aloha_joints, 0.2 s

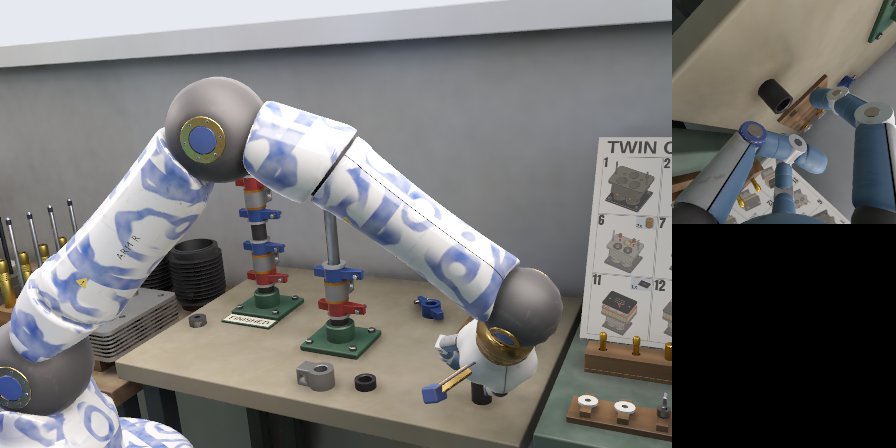R joints 55 38 2 92 50 68 -126, 487 -280 825, 51 52 -68, 49 48 73, 51, tips 0 29 102, 31 18 146, -31 17 147. Torso joints 379. Base. Camera -173 -727 1268, 66 69 -28, 70 -71 -9
[0.966, 0.672, 0.033, 1.610, 0.864, 1.193, -2.194, 0.36, 0.000, 0.029, 0.102, 0.031, 0.018, 0.146, -0.031, 0.017, 0.147, 0.379, 0.000, 0.000, 0.000]

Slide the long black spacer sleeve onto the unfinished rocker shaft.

[0.969, 0.698, 0.038, 1.620, 0.872, 1.169, -2.222, 0.36, 0.000, 0.029, 0.102, 0.030, 0.018, 0.146, -0.031, 0.017, 0.147, 0.379, 0.000, 0.000, 0.000]
